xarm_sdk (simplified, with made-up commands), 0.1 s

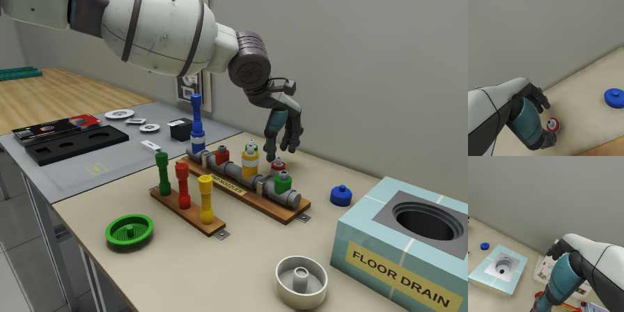R 694 0 355, 0 0 -100, 100 0 0, 119, tips 21 -14 152, 30 130 154, 6 130 155. L 834 477 68, -1 1 -100, -98 -18 1, 54, tips 21 -21 153, 34 -95 155, 9 -95 154. Base. Camera 311 22 379, 57 69 -43, 77 -64 0
right.set_servo_cartesian([694.4, -0.3, 355.0, -180.0, 0.0, 89.9])
right.set_gripper_position(850)
right.move_thumb(21.3, -13.6, 151.9)
right.move_index(30.0, 129.6, 153.6)
right.move_middle(5.7, 130.2, 154.5)
left.set_servo_cartesian([833.8, 476.9, 68.3, 179.7, 0.5, -79.5])
left.set_gripper_position(384)
left.move_thumb(21.2, -21.0, 153.4)
left.move_index(34.1, -95.3, 155.0)
left.move_middle(9.5, -95.1, 154.5)
base.move(0.0, 0.0, 0.0)

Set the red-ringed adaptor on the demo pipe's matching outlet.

right.set_servo_cartesian([694.0, -0.3, 355.5, -180.0, -0.1, 89.9])
left.set_servo_cartesian([833.9, 476.9, 43.3, 179.9, 0.4, -79.5])
left.set_gripper_position(356)
left.move_thumb(21.3, -24.0, 153.4)
left.move_index(34.1, -92.3, 155.0)
left.move_middle(9.5, -93.1, 154.5)
base.move(-0.1, 0.1, 0.0)
